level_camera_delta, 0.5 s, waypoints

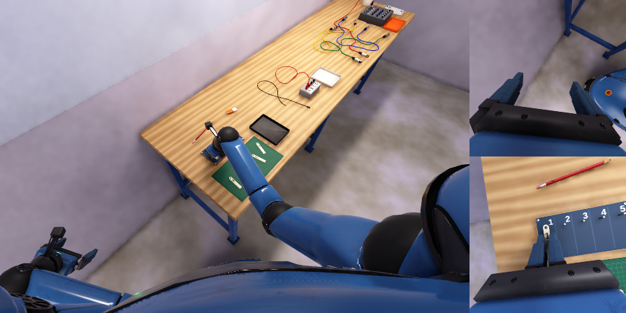R -101 763 515, -35 89 31, 67 0 75, 11. L -516 732 114, -16 88 45, 91 31 -27, 94. Base. Head -11 57. Camera 806, 0 84 54, 100 0 0

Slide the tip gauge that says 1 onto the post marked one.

R500507500500500500489 B500500500
